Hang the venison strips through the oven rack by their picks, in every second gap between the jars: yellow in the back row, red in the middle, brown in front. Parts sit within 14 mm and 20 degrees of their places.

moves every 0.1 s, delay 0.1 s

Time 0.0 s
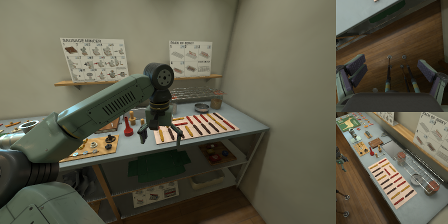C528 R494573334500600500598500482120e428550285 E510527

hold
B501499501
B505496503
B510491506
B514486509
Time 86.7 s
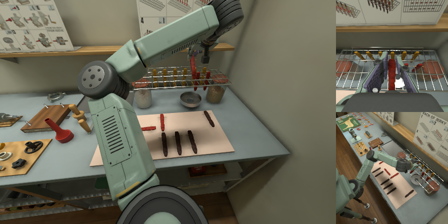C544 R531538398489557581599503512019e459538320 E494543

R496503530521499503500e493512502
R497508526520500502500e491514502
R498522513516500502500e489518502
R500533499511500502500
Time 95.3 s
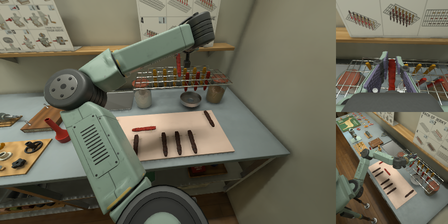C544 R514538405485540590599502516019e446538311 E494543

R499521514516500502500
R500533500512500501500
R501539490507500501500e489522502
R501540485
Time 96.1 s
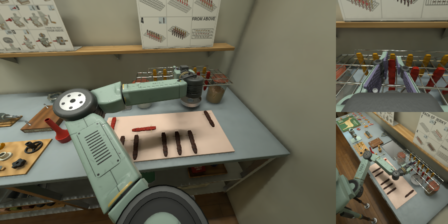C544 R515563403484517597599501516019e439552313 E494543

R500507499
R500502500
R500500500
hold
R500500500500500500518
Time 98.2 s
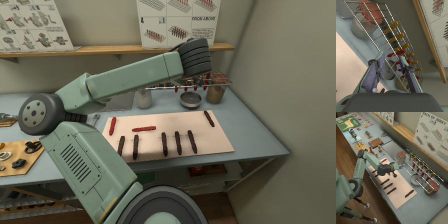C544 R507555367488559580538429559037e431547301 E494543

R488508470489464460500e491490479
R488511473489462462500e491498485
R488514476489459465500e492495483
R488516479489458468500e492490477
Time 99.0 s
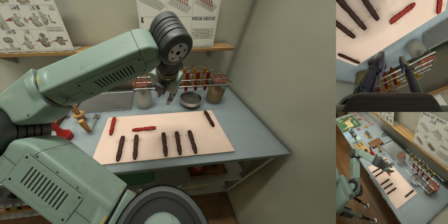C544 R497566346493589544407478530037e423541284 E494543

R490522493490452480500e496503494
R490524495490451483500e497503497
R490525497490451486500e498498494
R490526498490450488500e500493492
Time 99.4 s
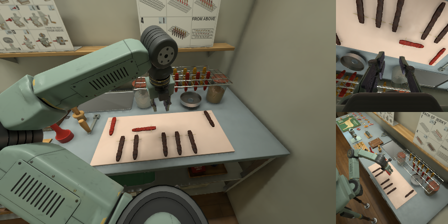C544 R492576342497597526409508459037e421543281 E494543

R490529499490449490500e500496495
R490532502491449492500e498510505
R491537505492451495500e498512509
R493540507493457497500
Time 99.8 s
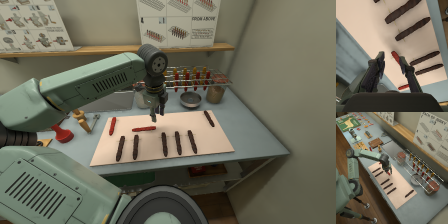C544 R488589342499600509465508407037e420543280 E494543

R495534507495471498500
R497525506498484499500
R499513504
hold
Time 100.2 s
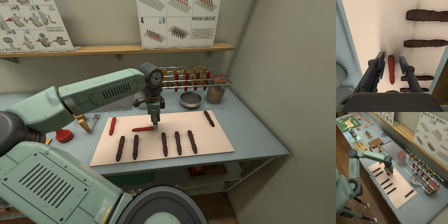C544 R486604345500600500511500401037e421545282 E494543

R500500500500500500500
hold
hold
hold
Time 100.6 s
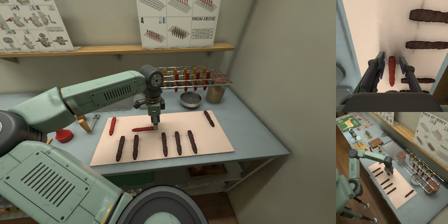C544 R486605346500600500512500401037e421545283 E494543

R499507500
R499514499501499500500
R499514499
R499509500500500500500
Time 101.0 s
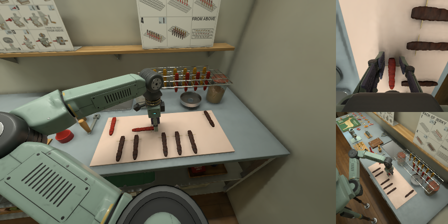C544 R485608345500600500513501401037e420546283 E494543

R500504500
hold
R500500500
hold
R500500500500500500473
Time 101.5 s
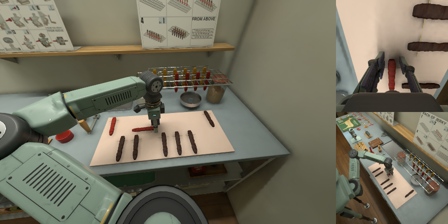C544 R485610345500600500513500401037e420547283 E494543

hold
hold
hold
hold
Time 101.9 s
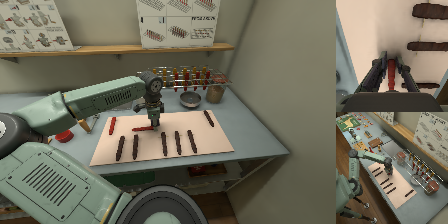C544 R485610345500600500513500401021e420547283 E494543

hold
R500498500500501500500
R501487498501508500500
R502474495501517500500
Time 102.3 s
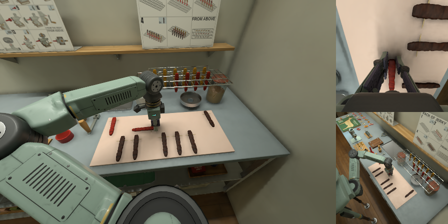C544 R485609345500600500511500401019e420547283 E494543

R502469491502531501500e498501495
R503470488503545502500e495508496
R502476487503550503500e494511496
R500480488503551504500e494513497
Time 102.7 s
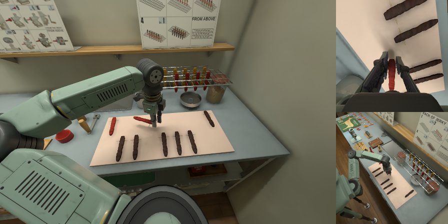C544 R486596341500600505458505409019e419548280 E494543

R499483490504551505500e495511496
R498484492504552506500e497501492
R497485494504552507500e497497489
R496484496504552508500e498494488
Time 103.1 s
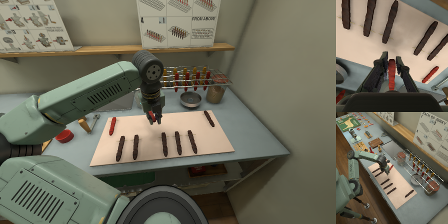C544 R486588337499599513406503465019e416551278 E494543

R497484500505550509500e499497492
R497483503505551511500e500494493
R498481506505551512500e500498499
R499479509506551513500e502493498
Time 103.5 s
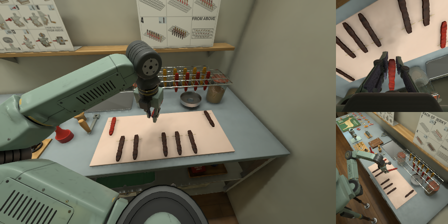C544 R484581337497598522409489540019e416549274 E494543

R501480513506549515500e503494503
R502477516506550517500e504499512
R505476519506548517500e506499515
R507475521506549519500e508487508
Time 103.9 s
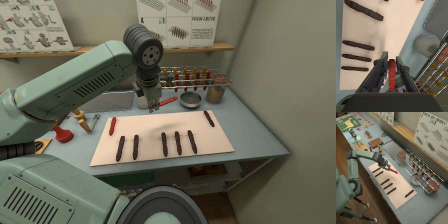C544 R485571343496594533465468588019e417548276 E494543

R509473523507547521500e510485511
R512471525507547523500
R514471528507546524500
R515471531507544526500
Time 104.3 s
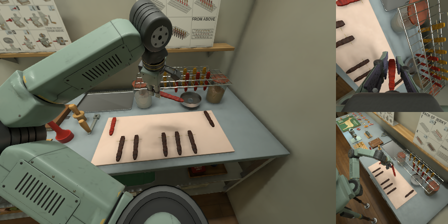C544 R489560354495589545541460582019e421543282 E494543

R517469534508543527500
R519469538508542528500
R517472543508536527500e521494527
R514477543508527522500e520496524
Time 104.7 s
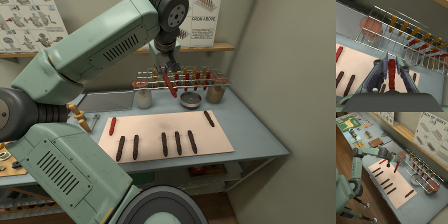C544 R497546370493581559592483534019e429538293 E494543

R509484536506517515500e514497516
R504490525504509508500e509497509
R502495514503504503500
hold
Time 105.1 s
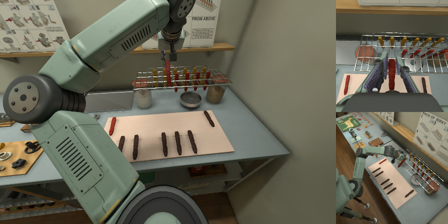C544 R501539383493575566599500511019e437536301 E494543

hold
hold
hold
R498498514505500501500
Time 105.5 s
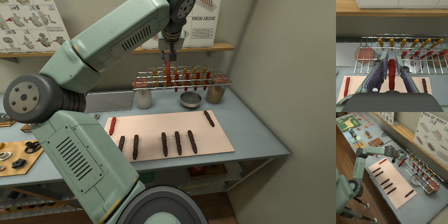C544 R501539384493574567599500511019e437536301 E494543

R497496529511501502500e500513510
R496497539515501502500e500523516
R495499543517500502500e498522513
R495503544519500502500e496520508
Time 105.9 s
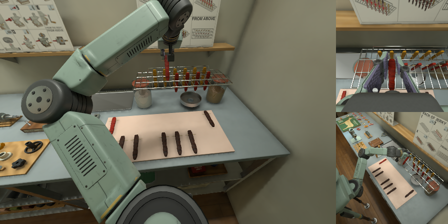C544 R499538397492562578599501510019e437541305 E494543

R496510539520500502500e493523505
R498523518517500502500e486527498
R500534497515500501500e480522488
R501538484514500501500
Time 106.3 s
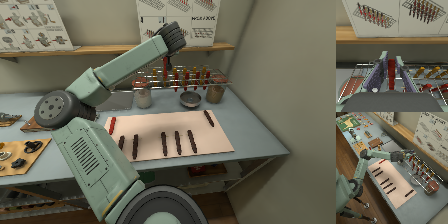C544 R498545409490540591599501511019e434550307 E494543

R502538481513501502500
R502534485511501501500
R502530488510500501500
R501520493
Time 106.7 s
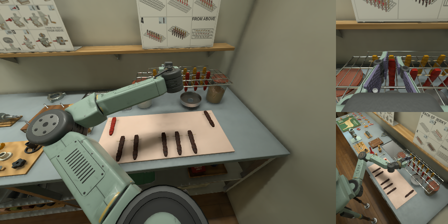C544 R499561401490521597600500510019e426561301 E494543

R500513497502500500500
R500506499
hold
hold
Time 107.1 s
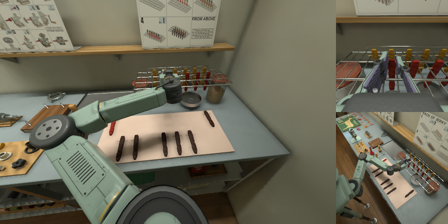C544 R499566400490517598599500510019e425566300 E494543

R500500500500500500518
hold
hold
hold
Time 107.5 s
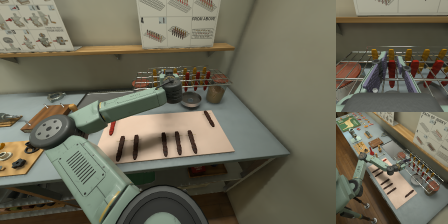C544 R499566400490517598599500510029e425566300 E494543

hold
hold
R500497494498500500500
R499492483494500500500
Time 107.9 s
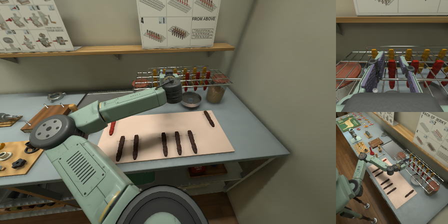C544 R499566400490518598599500510037e425566300 E494543

R493487469489500499500e493483483
R485487458483499498500e488481474
R476491452479499498500e485483466
R468497453478500498500e483493462
